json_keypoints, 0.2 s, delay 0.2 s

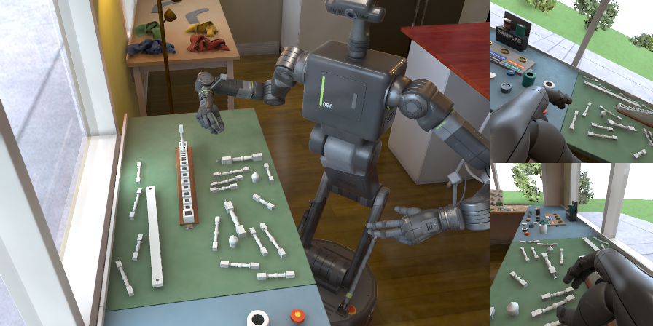R 155 -446 981, 7 66 -75, 93 22 28, 32, tips 15 23 124, 24 70 126, 6 70 126, -10 40 66, -22 39 59. L 365 297 1077, -22 -84 -50, -97 25 0, 96, tips 15 12 123, 23 -106 124, 6 -106 125, -10 -40 66, -22 -39 60. Base. Camera 1276 499 1893, -65 -48 -59, -59 81 0
{"right": {"points": [146.2, -524.6, 1071.2, 130.7, -451.7, 973.6, 179.6, -440.4, 988.3], "thumb": [15.0, 23.0, 124.3], "index": [24.1, 70.0, 125.7], "middle": [6.4, 70.5, 125.7], "ring": [-9.7, 40.0, 66.1], "little": [-21.6, 38.8, 59.3]}, "left": {"points": [391.1, 397.5, 1136.8, 308.8, 311.9, 1076.4, 421.0, 282.4, 1076.7], "thumb": [15.1, 12.3, 123.0], "index": [23.3, -105.5, 124.3], "middle": [6.0, -106.2, 125.3], "ring": [-9.7, -40.2, 66.0], "little": [-21.5, -39.4, 59.6]}, "base": [0.0, 0.0, 0.000]}

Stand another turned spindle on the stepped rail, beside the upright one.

{"right": {"points": [141.4, -457.9, 1056.4, 120.9, -416.5, 942.6, 165.5, -392.8, 955.1], "thumb": [15.1, 22.9, 124.3], "index": [24.1, 70.0, 125.6], "ring": [-9.8, 40.4, 65.7], "little": [-21.1, 38.9, 58.7]}, "left": {"points": [391.4, 397.5, 1136.6, 309.1, 311.8, 1076.2, 421.3, 282.4, 1076.5], "thumb": [15.0, 12.0, 123.1], "index": [23.1, -105.7, 124.2], "ring": [-9.8, -40.2, 65.9], "little": [-20.7, -38.6, 59.1]}}
